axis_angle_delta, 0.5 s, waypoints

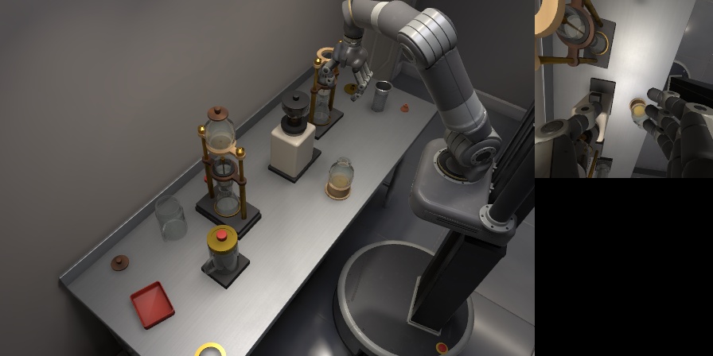R 481 -203 1122, -1 -1 -100, -100 7 1, 72, tips 0 -49 176, 30 47 178, 0 47 178, -30 47 178. Base. Camera 238 1011 2064, 26 -59 -77, -91 -41 1

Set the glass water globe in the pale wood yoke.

position: -6.6 14.6 -9.6; rotation: 0.00 0.04 1.00 35.1; gripper: 7.3; thumb: 0.0 0.0 0.0; index: 0.0 0.0 0.0; middle: 0.0 0.0 0.0; ring: 0.0 0.0 0.0
base: 0.0 0.0 0.0
